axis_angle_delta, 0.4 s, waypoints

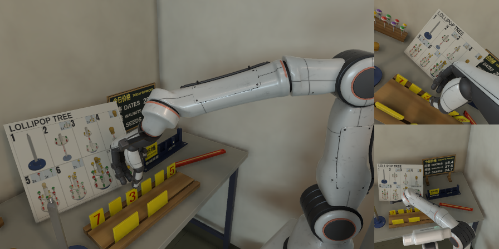R 507 336 103, -1 0 -100, 99 17 -1, 19, tips 21 46 176, 34 87 178, 9 87 178, -14 57 94, -31 56 84. Base. Camera -59 599 562, 69 -60 -41, -65 -76 1

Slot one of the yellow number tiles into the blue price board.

position: 0.1 0.0 -1.4; gripper: 1.6; thumb: 0.0 0.2 0.0; index: 0.0 -0.3 0.0; middle: 0.0 -0.2 0.0; ring: 0.0 0.0 0.0; little: 0.0 0.0 0.0
base: 0.0 0.0 0.0
